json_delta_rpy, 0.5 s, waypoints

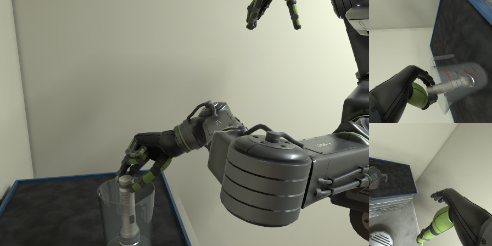R 295 29 1440, 0 0 -100, 100 0 0, 96, tips 15 -12 123, 21 106 124, 4 106 125, -13 107 122, -28 104 102. L 448 398 1122, 25 75 -61, -95 32 1, 21, tips 15 -28 124, 23 -63 125, 6 -65 125, -10 -43 56, -22 -42 51. Camera 7 879 1437, 52 -81 -28, -84 -54 1

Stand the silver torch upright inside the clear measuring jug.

{"right": {"position": {"x": 0.1, "y": -0.1, "z": -0.1}, "rotation": {"roll": 0.1, "pitch": 0.0, "yaw": 0.0}}, "left": {"position": {"x": 0.4, "y": -0.1, "z": -3.7}, "rotation": {"roll": 0.0, "pitch": -0.1, "yaw": -0.1}, "grip": 0.07, "thumb": {"thumb_x": 1.4, "thumb_y": -29.1, "thumb_z": -11.0}, "index": {"index_x": -1.4, "index_y": 13.9, "index_z": -4.6}, "middle": {"middle_x": -1.1, "middle_y": 15.3, "middle_z": -6.3}, "ring": {"ring_x": -0.1, "ring_y": -0.2, "ring_z": -0.4}, "little": {"little_x": 0.6, "little_y": 0.9, "little_z": 0.8}}}
